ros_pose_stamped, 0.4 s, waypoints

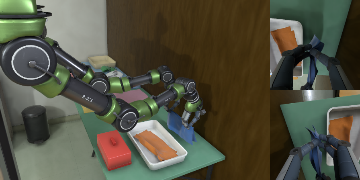R 756 -89 946, -2 0 -100, -100 0 2, 0, tips 0 4 142, 12 18 145, -12 13 146. L 759 86 947, -1 0 -100, 100 0 -1, 0, tips 0 -4 142, 12 -17 146, -12 -21 145. Base. Camera 125 -785 1523, 38 83 -40, 91 -40 3
right_pose: {position: {x: 0.7564, y: -0.0885, z: 0.9463}, orientation: {x: 0.706, y: -0.709, z: -0.006, w: 0.008}}
right_gripper: {position: 0.0000}
right_thumb: {thumb_x: 0.0000, thumb_y: 0.0036, thumb_z: 0.1422}
right_index: {index_x: 0.0115, index_y: 0.0181, index_z: 0.1446}
right_middle: {middle_x: -0.0115, middle_y: 0.0134, middle_z: 0.1462}
left_pose: {position: {x: 0.7591, y: 0.0862, z: 0.9465}, orientation: {x: -0.709, y: -0.706, z: 0.003, w: 0.004}}
left_gripper: {position: 0.0000}
left_thumb: {thumb_x: 0.0000, thumb_y: -0.0041, thumb_z: 0.1421}
left_index: {index_x: 0.0115, index_y: -0.0165, index_z: 0.1465}
left_middle: {middle_x: -0.0115, middle_y: -0.0214, middle_z: 0.1449}
base: {forward: 0.0000, left: 0.0000, turn_left: 0.000}

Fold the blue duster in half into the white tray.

right_pose: {position: {x: 0.7429, y: -0.0911, z: 0.9374}, orientation: {x: 0.706, y: -0.708, z: -0.006, w: 0.005}}
right_gripper: {position: 0.0001}
right_thumb: {thumb_x: 0.0000, thumb_y: 0.0179, thumb_z: 0.1332}
right_index: {index_x: 0.0115, index_y: 0.0105, index_z: 0.1424}
right_middle: {middle_x: -0.0115, middle_y: -0.0025, middle_z: 0.1394}
left_pose: {position: {x: 0.7460, y: 0.0842, z: 0.9373}, orientation: {x: -0.709, y: -0.705, z: 0.003, w: 0.007}}
left_thumb: {thumb_x: 0.0000, thumb_y: -0.0178, thumb_z: 0.1337}
left_index: {index_x: 0.0115, index_y: 0.0005, index_z: 0.1402}
left_middle: {middle_x: -0.0115, middle_y: -0.0122, middle_z: 0.1417}
base: {forward: 0.0000, left: 0.0001, turn_left: 0.000}
